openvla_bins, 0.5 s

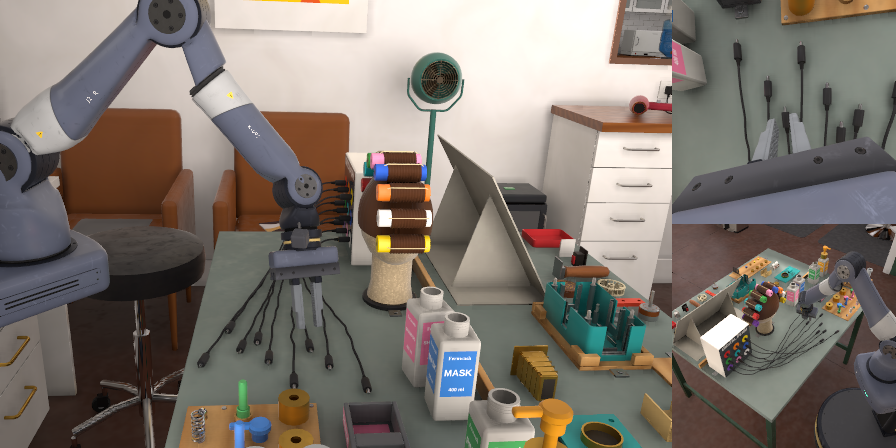R -45 162 1046, 9 99 -5, -95 7 -32, 19. Base. Camera 545, 4 -95 -32

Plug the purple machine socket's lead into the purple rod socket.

127 153 138 125 160 138 44 128 128 128
